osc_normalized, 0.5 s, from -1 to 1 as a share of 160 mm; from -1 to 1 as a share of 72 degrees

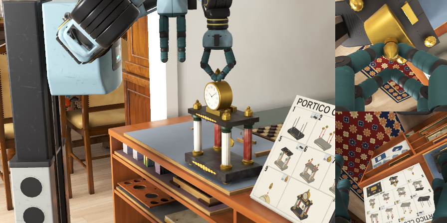R 269 -232 424, 0 0 -100, 0 100 0, 112, tips 19 -66 131, 19 66 131, -19 66 131, -19 -66 131. L 391 91 304, 0 0 -100, 99 -13 0, 9, tips 19 13 129, 19 -13 130, -19 -5 128, -19 5 128. Base. Camera 276 -1463 603, -2 97 -25, 100 1 -2

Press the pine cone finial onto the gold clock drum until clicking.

[-0.002, 0.001, 0.000, 0.000, 0.000, 0.000, -1.00, 0.000, 0.000, 0.000, 0.000, 0.000, 0.000, 0.000, 0.000, 0.000, 0.000, 0.000, 0.000, -0.002, 0.001, -0.021, 0.000, 0.000, 0.000, 1.00, 0.000, 0.000, 0.000, 0.000, 0.000, 0.000, 0.000, 0.000, 0.000, 0.000, 0.000, 0.000, 0.000, 0.000, 0.000]
